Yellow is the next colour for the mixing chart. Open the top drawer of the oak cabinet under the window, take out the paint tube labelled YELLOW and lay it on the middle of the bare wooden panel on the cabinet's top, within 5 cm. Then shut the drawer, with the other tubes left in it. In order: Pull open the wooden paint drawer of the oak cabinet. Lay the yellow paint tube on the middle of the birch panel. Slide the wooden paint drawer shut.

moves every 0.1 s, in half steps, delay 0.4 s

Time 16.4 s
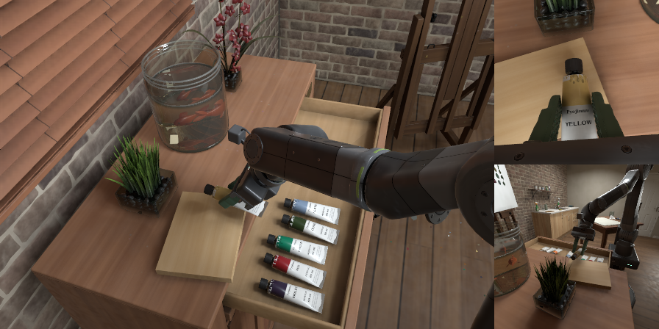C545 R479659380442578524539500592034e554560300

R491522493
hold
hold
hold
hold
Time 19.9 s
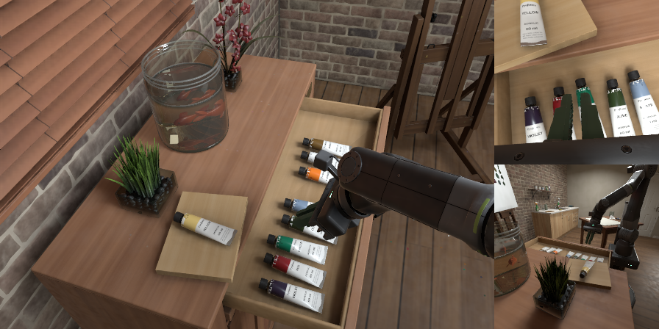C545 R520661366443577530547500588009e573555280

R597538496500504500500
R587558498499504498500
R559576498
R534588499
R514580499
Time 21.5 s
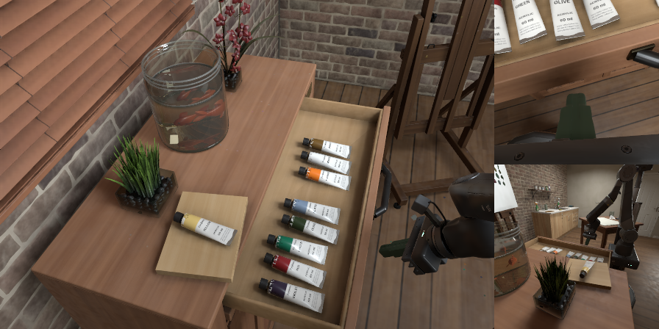C545 R562689364445577533552500585000e581559305

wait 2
R486498503
R473498509
R465500510
R465500510
R461500511
R452498515
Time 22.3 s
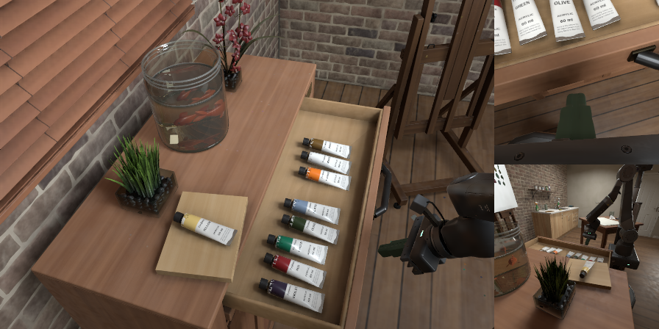C545 R561689365445577534553500585000e580559306

R443498518
R433498522
R424498526
R417498529
R413498530
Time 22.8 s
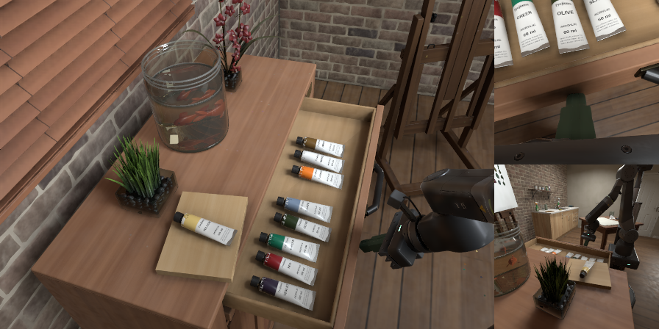C545 R551689368446577534553500585000e576560307

R411498531
R413498530
R415498530
R422498525
R432498523
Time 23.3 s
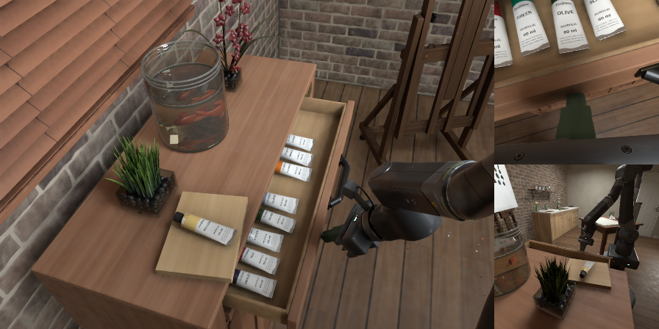C545 R531689375446577533552500585000e567561311

R443498518
R452498515
R465498510
R475498508
R483498505
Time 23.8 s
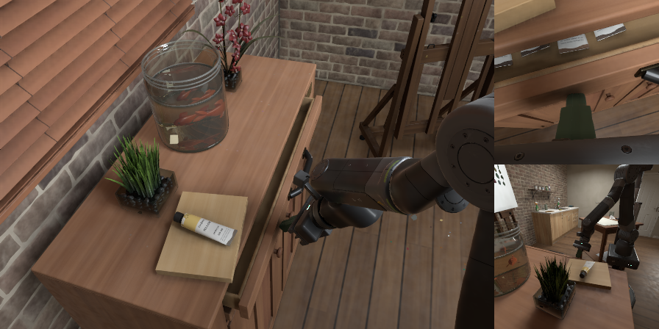C545 R509689383446577533553500585000e556565315

R486498503
R490498502
R492498501
hold
hold
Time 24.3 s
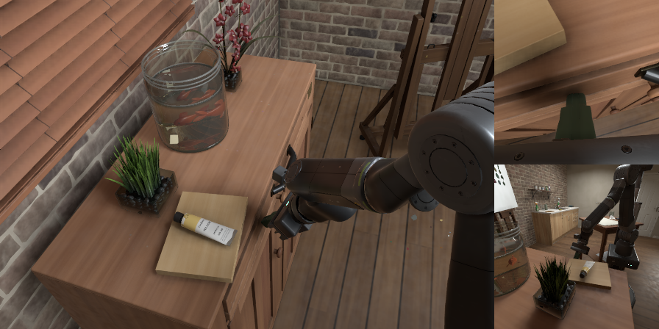C545 R501689386446577533553500585000e551566317

R522490491501500502514
R548478481501500502540
R569464473
R574452470500500500540
R573446473500500500540
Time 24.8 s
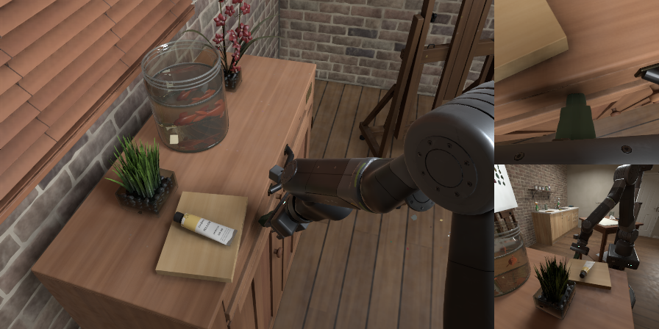C545 R499689387446577533552500585000e550567317

R566446476500500500540
R554454479500500500540
R540466482499500498523
R520482490
R506494498
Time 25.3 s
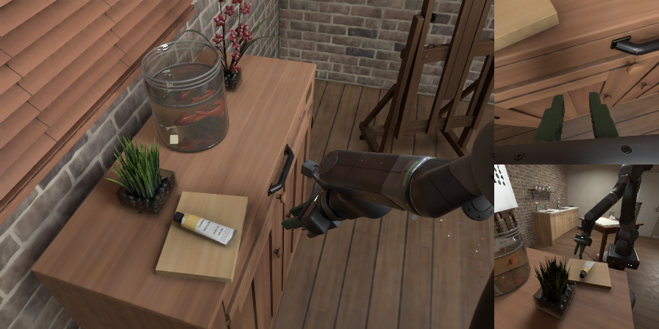C545 R516679381445576534553500585038e562560305

hold
hold
hold
hold
hold
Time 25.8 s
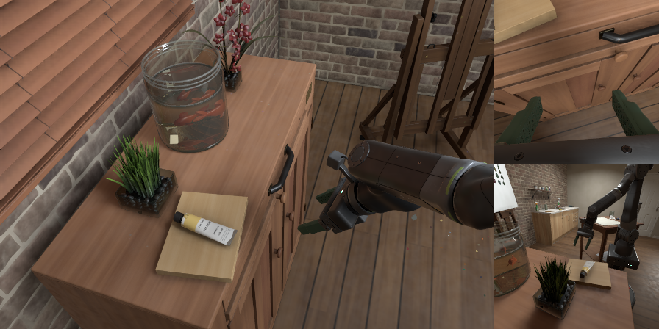C545 R525672377445577534553500585080e568557296

hold
hold
hold
hold
hold
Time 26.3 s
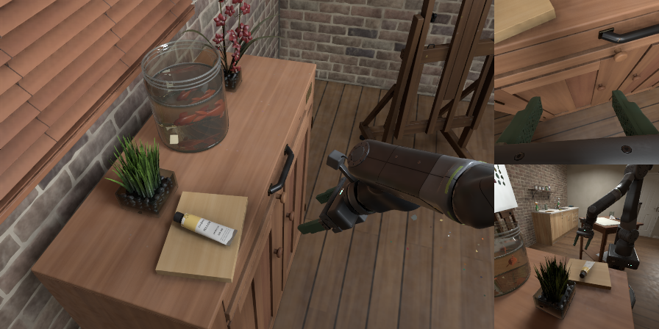C545 R525672378446577533553500585080e568557296

hold
hold
hold
hold
hold
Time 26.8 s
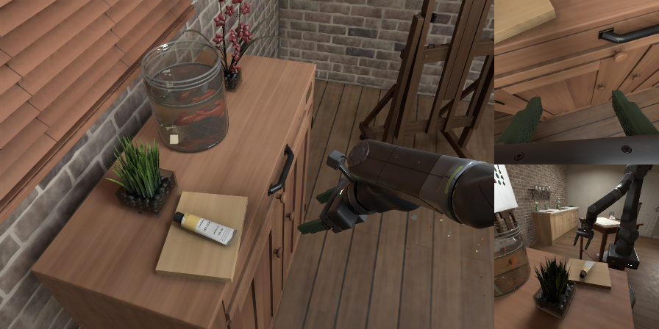C545 R525672378446577533553500585080e568557296

done
